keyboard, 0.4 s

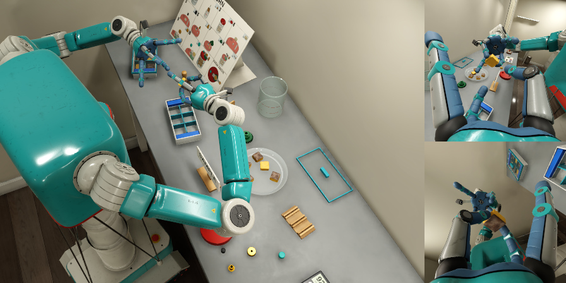R -75 979 876, -61 24 76, -57 53 -63, 26, tips 0 -20 123, 83 0 118, 0 19 123, -83 0 118. L -155 968 953, 66 7 -75, -36 -84 -40, 46, tips 0 30 123, 95 0 110, 0 -29 123, -96 0 109. Base. Camera 1272, 1 83 56, 100 -1 0

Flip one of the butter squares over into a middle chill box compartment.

R> a35 r7 w27 i8 j10 x15 middle 0 -1 -1 L> d1 f2 s5 k4 e2 l2 x1
